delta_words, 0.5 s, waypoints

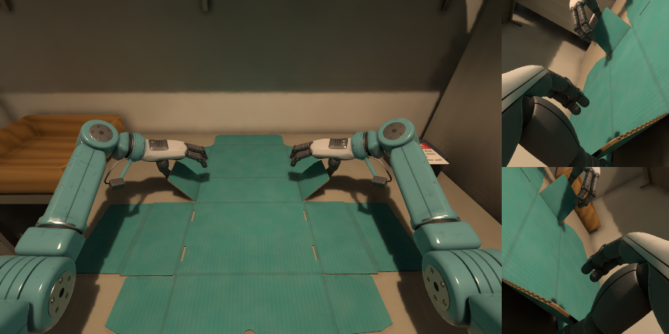R 159 378 523, -25 88 41, -91 -36 21, 75, tips 14 0 124, 21 91 125, 4 91 125. L -169 379 517, 24 88 41, -91 36 -23, 75, tips 14 -1 124, 21 -91 125, 4 -91 125. Base. Head 0 36. Camera 450, 0 58 81, 100 0 0

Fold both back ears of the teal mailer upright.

R left 69 up 24 away 6 tipaway 2 cw 12 tipleft 9 close 5t502505500i500500501m500500500 L right 69 up 24 away 8 tipaway 2 ccw 12 tipright 9 close 3t502496501i500500501m500500500 B500500500 E500501
